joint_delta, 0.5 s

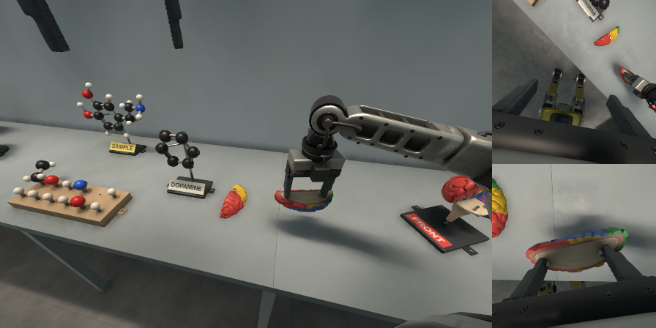R joints 71 69 -67 120 -93 98 68, 369 -292 151, 0 0 -100, -32 -95 0, 87. L joints 152 -1 -127 58 -22 103 -135, 403 13 482, 0 0 -100, 0 -100 0, 110. Torso joints 398. Base. Camera 121 -32 486, 75 -29 -60, -36 -93 0

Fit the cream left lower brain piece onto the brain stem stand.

R501497500499500503502490 L502506500508499497500500 B507500459
